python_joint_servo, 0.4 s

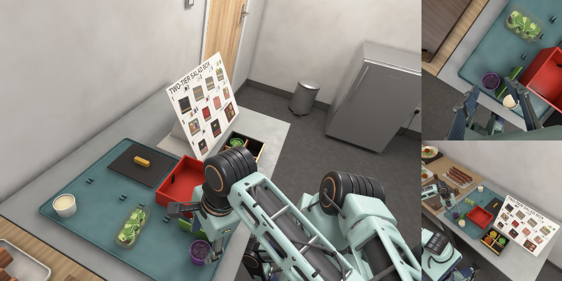R joints -106 78 -111 131 67 91 -80, 307 194 93, 9 -6 -99, 79 -61 10, 70. Torso joints 303. Base. Camera 229 491 663, 24 -73 -64, -90 -41 12
arm.servo_j([-1.853, 1.356, -1.930, 2.280, 1.164, 1.591, -1.401])
arm.gripper.move(0.070)
torso.move(0.303)
base.move(0.000, 0.000, 0.000)

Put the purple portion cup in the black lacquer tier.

arm.servo_j([-1.854, 1.360, -1.921, 2.288, 1.173, 1.583, -1.405])
